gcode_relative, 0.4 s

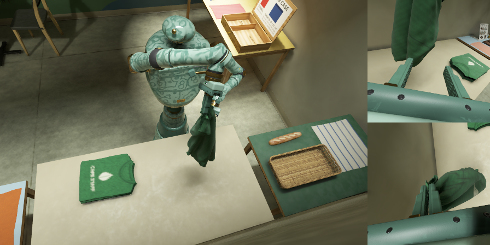R 528 -38 1608, 53 -31 -79, -84 -9 -53, 4. L 354 101 1167, 73 -63 -25, -65 -76 0, 61. Base. Camera 945 -298 2293, -47 20 -86, 27 96 8

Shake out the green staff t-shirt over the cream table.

T1 G91 G1 X0.1 Y0.7 Z-0.7 A0.6 B0.4 C-0.3 S4.1
T2 G91 G1 X0.6 Y-2.4 Z-1.3 A0.3 B0.3 C0.5 S61.0
